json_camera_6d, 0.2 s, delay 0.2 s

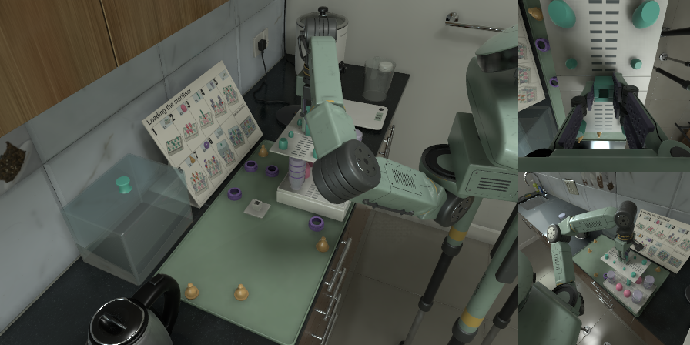R 141 -122 1071, 1 78 63, 91 26 -33, 26. Base. Camera 1701, -2 -77 -64
{"arm": {"position": [0.141, -0.122, 1.071], "rotation": [0.422, -0.576, 0.700, 0.906, 0.258, -0.334], "gripper": 0.026}, "base": [0.000, 0.000, 0.000]}

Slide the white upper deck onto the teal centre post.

{"arm": {"position": [0.191, -0.143, 1.104], "rotation": [0.430, -0.581, 0.691, 0.903, 0.257, -0.346], "gripper": 0.015}, "base": [0.000, 0.000, 0.000]}
